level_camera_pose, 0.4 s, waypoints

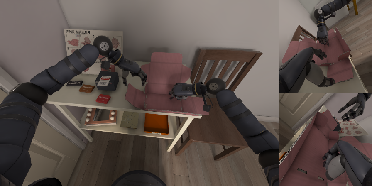R 199 489 412, -13 94 32, -95 -21 21, 0, tips 21 44 80, 16 58 127, 6 44 74, -10 40 66, -22 38 60. L -27 374 415, 6 100 -1, -100 6 -5, 73, tips 15 -5 125, 23 -92 126, 6 -93 125, -10 -40 66, -22 -39 59. Base. Head 6 47. Camera 1272, 0 73 68, 100 0 0
R550622353487594532405479521000t500500500i500500500m500500500r500500500l500500500 L493594354506600499400506495073t500500500i500500500m500500500r500500500l500500500 B500500500 E500500

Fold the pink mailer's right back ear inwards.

R556619350479595523415471544000t501500500i501491498 L512595351504600500401504487052t500490500i500511500m500512500
